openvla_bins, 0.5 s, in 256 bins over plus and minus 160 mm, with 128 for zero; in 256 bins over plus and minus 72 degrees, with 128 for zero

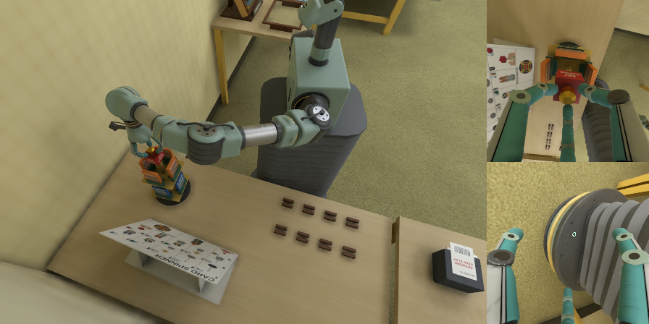R 390 -145 1758, 10 87 48, -49 46 -74, 142, tips 0 -82 147, 71 41 147, -71 41 147. L -338 -47 928, 2 53 85, -38 -78 50, 37, tips 0 27 146, 23 -13 146, -23 -13 147. Base. Camera 1820, -1 -53 -85

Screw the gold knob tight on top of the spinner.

128 128 128 128 128 128 255 128 128 128 128 128 128 128 128 128 128 128 128 126 71 39 66 128 128 128 128 128 128 128 128 128 128 128 128
